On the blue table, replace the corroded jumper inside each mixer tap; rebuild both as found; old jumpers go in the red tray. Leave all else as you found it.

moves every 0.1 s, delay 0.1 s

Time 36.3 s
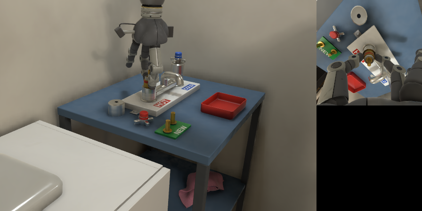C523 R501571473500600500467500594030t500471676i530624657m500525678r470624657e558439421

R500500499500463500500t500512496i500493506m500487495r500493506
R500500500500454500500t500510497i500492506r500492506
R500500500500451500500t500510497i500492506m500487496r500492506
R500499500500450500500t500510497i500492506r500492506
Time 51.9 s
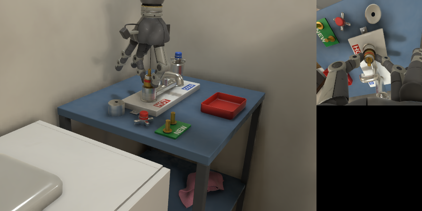C523 R501570472500600500437500578026t500474676i530619662m500524677r470620661e560438425

R500499500500450500500i500492506m500487496r500492506
R500499500500450500500i500492505r500492506
R500499500500450500500i500492505r500493505
R500499499500450500500i500492505r500497502
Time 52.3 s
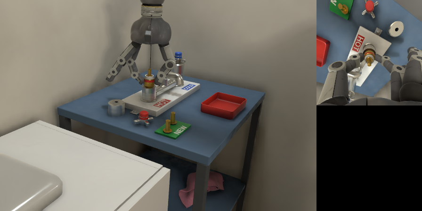C523 R501570473500600500400500503026t500475676i530609669m500524677r470610669e565438431

R500499499500450500500i500492505
R500499499500450499500e506502512
R500499499500449499500
R500499499499449500500
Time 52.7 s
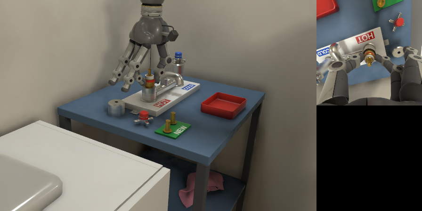C523 R501570473500600500420500440026t500475676i530601674m500524678r470606672e569438437

R501499499499450500500
R501499499500450500500
R501499499500450500500
R501499499500453500500
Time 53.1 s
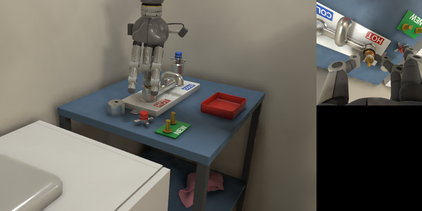C523 R500570472500600500495500400026t500474676i530600675m500523677r470605672e573440444

R501499500500459500500
R501499500500469500500
R501499500500479500500t500508498m500490497r500502499
R501499500500490500500t500503499m500497499r500501500
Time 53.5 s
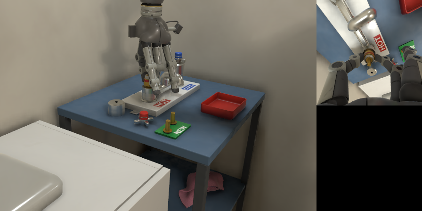C523 R500570472500600500549500413026t500474676i530600675m500523678r470605672e576441448

R501499499500499500500t500499500m500501500
R501499499500503500500t500498500m500502500
R501499500500506500500t500497500m500503500
R500500500500515500500t500496500m500504500
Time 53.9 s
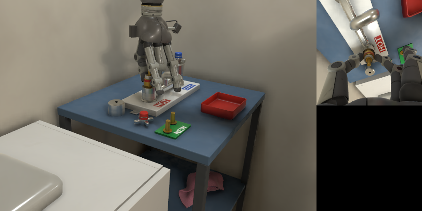C523 R501570472500600500551500414030t500472676i530600675m500525678r470605672e576441449

R500500500500525500500t500496499i500512493m500504500r500508494
R500500500500537500500i500514491r500514489
R500500500500546500500i500513491m500502500r500512491
R500500500500550500500i500510493r500510492
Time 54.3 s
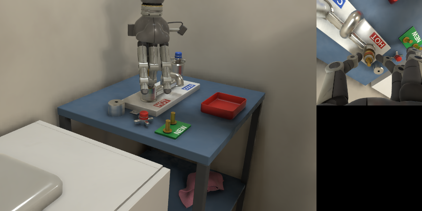C523 R501570472500600500508500400038t500468676i530610668m500529678r470610669e575440446

R500500500500551500500i500512490
R500499500500551500500r500513489
R500499500500551499500i500506494
R500500500500550499500i500503497
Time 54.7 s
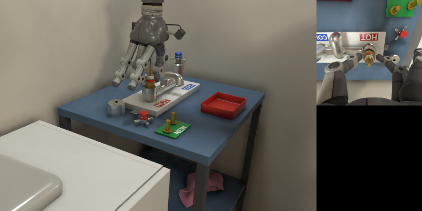C523 R501570472500600500435500424039t500467675i530622659m500530678r470617664e571439440

R500501500500550500500r500505496e489498482
R500500501501550500500r500504496
R500499500501550500500i500501500r500502498
R500499500500550500500
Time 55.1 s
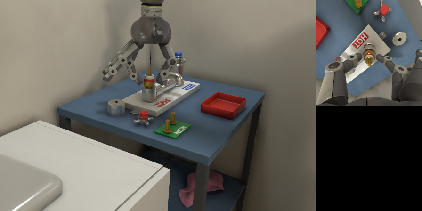C523 R500570472500600500400500490039t500467675i530624657m500530678r470624658e566438433

R500500500500550500500
R500500500500550500500
R500500500500550500500
R501500500500547500500
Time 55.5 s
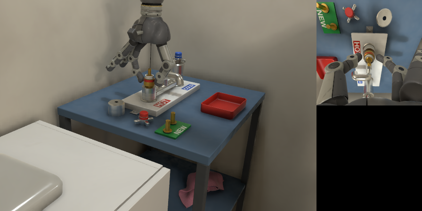C523 R500570472500600500422500563039t500467675i530625657m500530678r470625657e562438427

R500500501500541500500t500503500m500496500
R500500500500531500500t500504500
R500500500500521500500m500496500
Rt500504500m500496500
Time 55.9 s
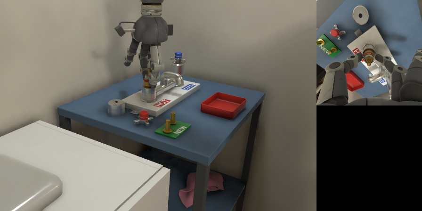C523 R500570473500600500468500595034t500470675i530625657m500527678r470625657e558438422

Rt500504500m500496500
R500500500500497500500t500504500m500496500
R501500500500494500500t500501500m500497499
R500500500500485500500t500504498i500497503m500492497r500495504
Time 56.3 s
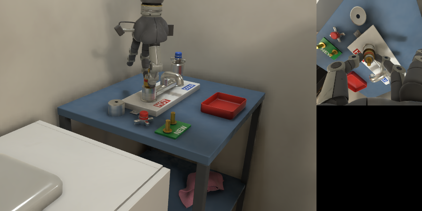C523 R501570473500600500470500595029t500472676i530625657m500525678r470625657e558439421

R500500500500475500500t500508497i500493506m500486495r500493506
R500500500500463500500i500491508r500493506
R500499500500454500500t500508498i500492506m500486496r500492506
R500499500500450500500t500508498i500492506r500492506
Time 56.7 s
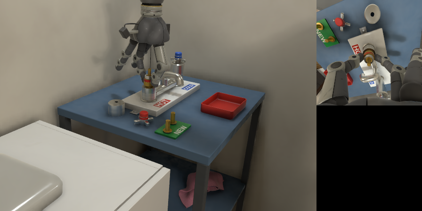C523 R501570473500600500438500579026t500473675i530619662m500523677r470619662e560438424

R500499500500449500500i500493505r500492506
R501499499500449500500i500497502r500492505
R501500499500450500500r500492505
R501500500500450500500r500492505
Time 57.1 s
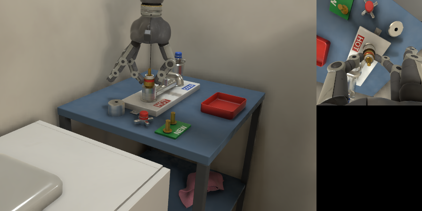C523 R500570473500600500401500513026t500473675i530607671m500523678r470610669e565438431

R501499500499449500500r500492505
R501500499499450500500
R501500500500450500500
R501499499501449500500
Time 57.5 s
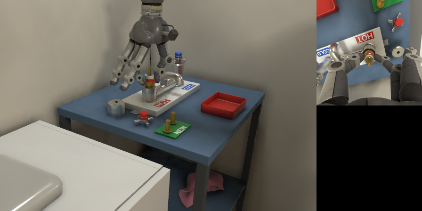C523 R500570472500600500426499432026t500474675i530605672m500523678r470600675e569438438

R501500500500449500500
R501500500500450500500
R501500500500451500500
R501499500500453500500
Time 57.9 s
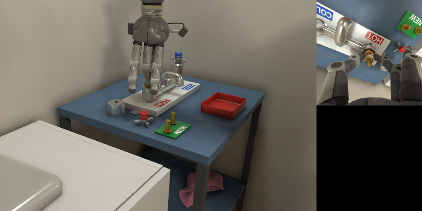C523 R501570472500600500486500401026t500473675i530605672m500523678r470599675e573439444

R501499500500458500500
R500498500500469500500
R500497500500479500500
R500498500500489500500
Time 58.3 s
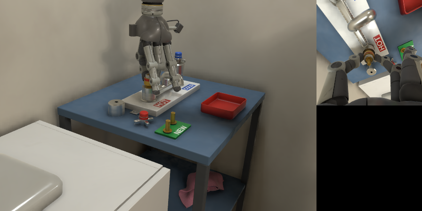C523 R501569472500600500546500411026t500473675i530605672m500523678r470599675e576441448

hold
hold
R500496500
R500492500
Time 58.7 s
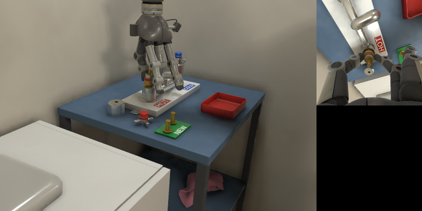C523 R501569472500600500554500416026t500473675i530605672m500523678r470599675e577441449

R500483500
R501477500
R504478498
R510487494
